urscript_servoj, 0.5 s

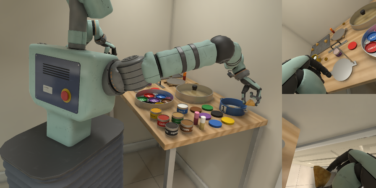R joints 107 76 -120 68 113 -104 114, 514 -577 117, -40 -9 -91, 22 -98 0, 21, tips 13 16 105, 13 63 105, 6 36 56. L joints 67 50 -20 134 128 -154 127, 432 151 217, 0 -1 -100, -99 17 0, 28, tips 13 -12 104, 13 -67 106, 6 -37 62. Torso joints 205. Base. Camera -483 -605 503, 79 48 -38, 53 -85 3
servoj([1.8734, 1.3268, -2.0906, 1.1877, 1.9675, -1.8152, 1.9861]) # right
rq_move(187) # right
set_thumb([0.013, 0.016, 0.105]) # right
set_index([0.013, 0.063, 0.105]) # right
set_middle([0.006, 0.036, 0.056]) # right
servoj([1.1754, 0.8798, -0.3547, 2.3447, 2.2296, -2.6820, 2.2140]) # left
rq_move(168) # left
set_thumb([0.013, -0.012, 0.104]) # left
set_index([0.013, -0.067, 0.106]) # left
set_middle([0.006, -0.037, 0.062]) # left
set_torso([0.205])
set_base([0.000, 0.000, 0.0000])

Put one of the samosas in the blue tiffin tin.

servoj([1.8535, 1.3561, -2.0301, 1.2678, 1.7768, -1.6524, 1.7835]) # right
rq_move(233) # right
set_thumb([0.013, 0.020, 0.104]) # right
set_index([0.013, 0.058, 0.104]) # right
set_middle([0.006, 0.036, 0.057]) # right
rq_move(166) # left
set_middle([0.006, -0.037, 0.063]) # left
set_base([0.000, 0.000, -0.0004])
